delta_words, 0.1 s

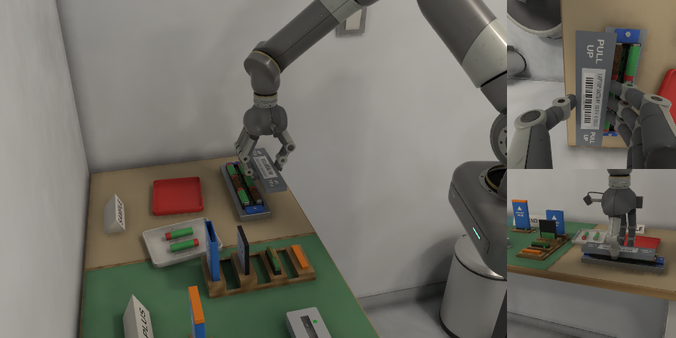R 27 635 1157, 0 100 0, -97 0 -25, 50, tips 0 -37 176, 30 36 178, 0 36 178, -30 36 178. Camera 715, 0 49 87, 100 1 0

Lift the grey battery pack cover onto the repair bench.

R right 40 down 16 away 6 tipaway 0 close 15t500531490i500481496m500481496r500481496
